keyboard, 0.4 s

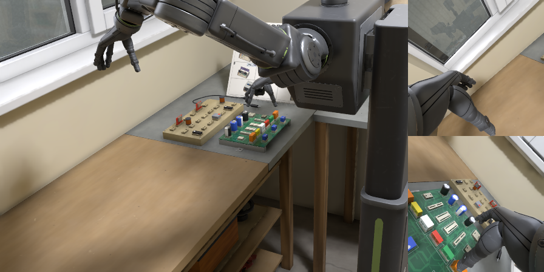R 144 705 1645, 0 100 0, -96 0 28, 81, tips 12 -10 103, 20 87 105, 5 87 105, -8 34 56, -17 33 50. L -239 380 1191, 0 100 0, 86 0 -51, 81, tips 13 10 103, 18 -89 104, 3 -90 105, -11 -90 102, -24 -88 86. Base. Camera 796, -4 44 90, 100 9 0

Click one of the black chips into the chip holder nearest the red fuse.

R> a10 f1 w10 i1 q7 x18 thumb 0 15 1 index 0 -14 1 middle 0 -15 0
